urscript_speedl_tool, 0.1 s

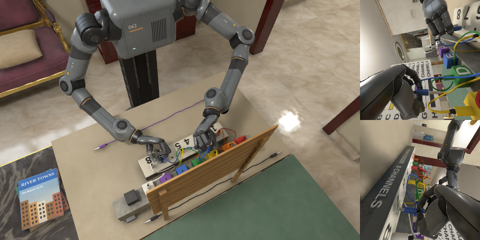R -44 954 373, 42 42 -81, 90 -29 32, 0, tips 17 35 108, 24 53 109, 6 44 75, -13 40 66. L 137 832 363, 34 39 -86, 83 31 47, 0, tips 15 -33 108, 25 -55 109, 6 -45 63, -14 -43 56. Base. Camera 1896, 3 86 52, 100 -3 0

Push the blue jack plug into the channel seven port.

speedl(in_tool([0.041, -0.012, 0.010, 0.00, 0.00, 0.00]), a=5) # right
rq_move(255) # right
set_thumb([-0.001, 0.015, -0.013]) # right
set_index([-0.010, -0.017, -0.015]) # right
set_middle([0.000, 0.000, 0.000]) # right
set_ring([0.000, 0.000, -0.010]) # right
speedl(in_tool([0.000, 0.000, 0.000, 0.00, 0.00, 0.00]), a=5) # left
rq_move(255) # left
set_thumb([0.000, 0.000, 0.000]) # left
set_index([0.000, 0.000, 0.000]) # left
set_middle([0.000, 0.000, 0.000]) # left
set_ring([0.000, 0.000, 0.000]) # left
set_base([0.000, 0.000, 0.00])
